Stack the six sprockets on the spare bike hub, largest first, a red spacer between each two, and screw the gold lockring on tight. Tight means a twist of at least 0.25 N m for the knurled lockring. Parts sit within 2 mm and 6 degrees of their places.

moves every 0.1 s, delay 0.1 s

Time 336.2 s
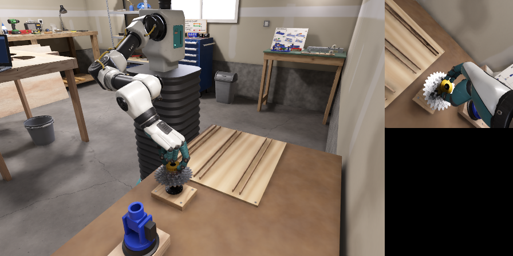C527 R487600391500600500592500460032t513523624i524571625m506571625r490541558l479540552e421549466

R500498502500523500500r500501498l500501499
R500499502500523499500
R500499502500524499500
R500499502500524499500t508539484r499502499l500501499
R500499501500523500500
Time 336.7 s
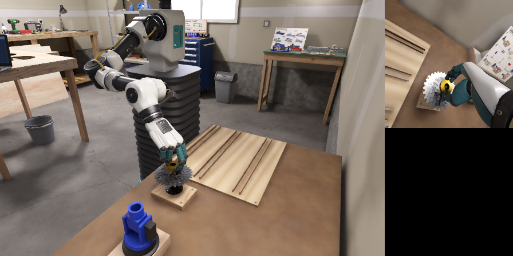C527 R487600391500600500570500429032t513524624i524571625m506572625r490542556l478541551e416549468

R500498501500523500500
R500498502500523500500
R500499502500523500500
R500499502500523500500
R500499502500524500500
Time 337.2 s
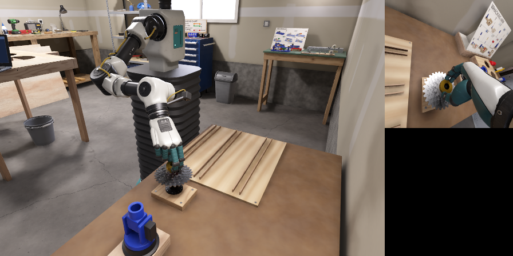C527 R487600391501600501539500408032t514524624i524571625m506571625r490543556l478542550e419557471

R500499502500524500500
R500499502500523500500
R499499502500523501500
R499499502500523501500
R499499502500523501500
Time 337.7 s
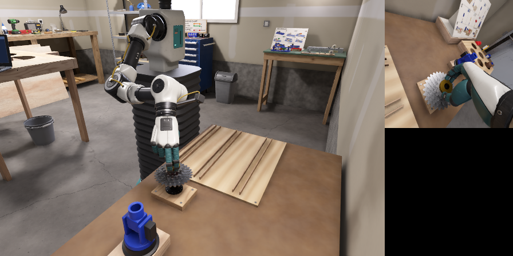C527 R487600391501600501501501400032t514524624i524571625m507572625r490543556l478542550e430566474

R499499502499523500500
R499499502499524500500
R499499502500523501500
R499499502500518501500
R499499502500512501500t510539484m499478491
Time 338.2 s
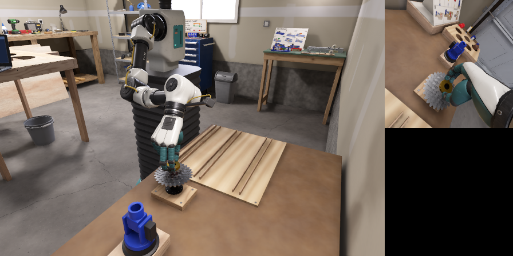C527 R487600391501600500465500406032t513524624i524571625m507572626r490543556l478542550e444571476

R499499502500509500500
R498501503501508500500t506536485i497480494m499480492
R499503503501508501500
R499503503501508501500
R499503503501508501500
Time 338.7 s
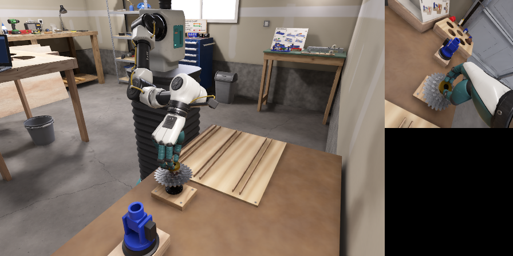C527 R487599391501600499452499412022t513531623i524566625m507570625r490543556l478542550e451571476

R498503503501508500500
R498503503501508500500
R498503503502508500500
R498503504502508501500
R498503504502508501500
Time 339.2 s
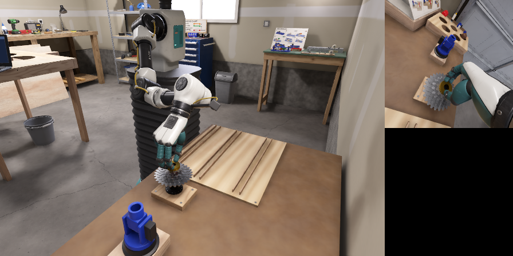C527 R487599390501600499441499419022t510530623i524565625m508570625r490543556l478542550e455571476

R498503504502509500500
R498503504502509500500
R498503504502508500500
R498503504502508500500
R498503504502508500500
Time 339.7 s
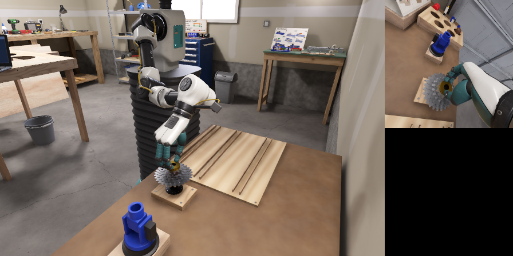C527 R487599390501600499432499427022t510530623i524565625m508570625r490543556l478542550e460570476

R498503504502509500500
R498503504502509500500
R498503504502509500500
R498503504502508500500
R498503504502508500500
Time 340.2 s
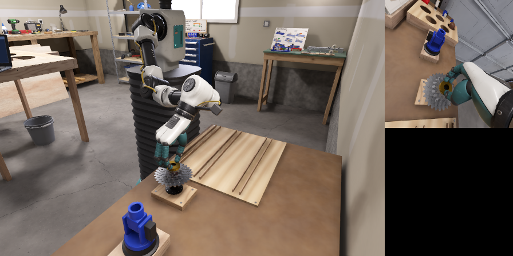C527 R487599390501600498422499438022t509530623i524565625m508570625r490543556l478542550e465567475

R498503504502508500500
R498503504502509500500
R498503505502509500500
R498503505502509500500
R498503505502508500500
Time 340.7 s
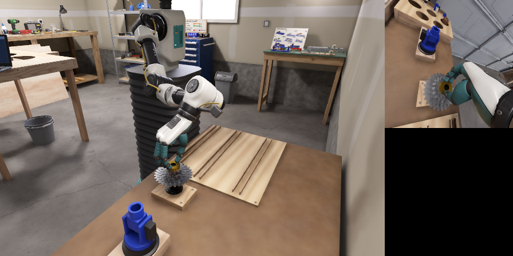C527 R487599390500600498415499447022t509530623i525565625m508570625r490543556l478542550e468565474

R498503505502508500500
R498503505502509500500
R499498502500500500500
hold
R499498502
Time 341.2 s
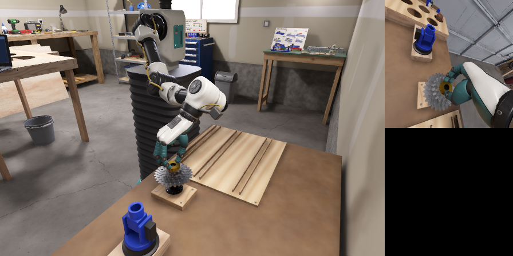C527 R487599390500600498413499452022t509530623i524565625m507570625r490543556l478542550e470564474

hold
hold
R499498502500501500500
R499498502500504500500
R499498502500507500500
R499498502500507500500
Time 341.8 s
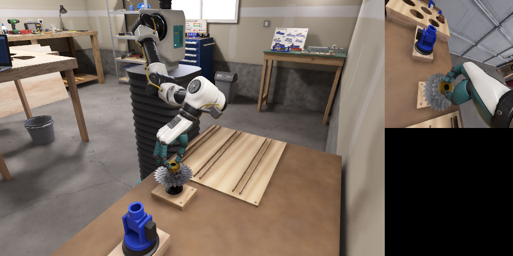C527 R487599390500600498412499453022t509530623i524565625m507570625r490543556l478542550e471564474

hold
hold
hold
R499498503501505499500
R499498503501508499500
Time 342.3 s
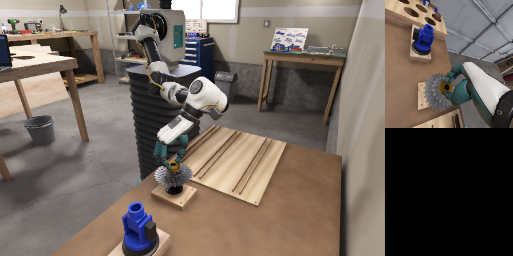C527 R487599390500600497409499458022t507530622i524564625m508570625r490543556l478542550e473562473

hold
R499498503500504500500
hold
hold
R499498503501505499500
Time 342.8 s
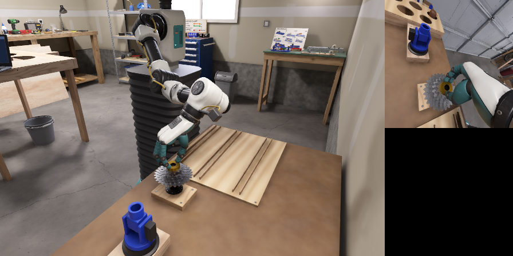C527 R487599390499600497407498463022t506530622i524564625m508570625r490543556l478542550e474561473

R499498503501508499500
R499498503501508499500
hold
hold
hold
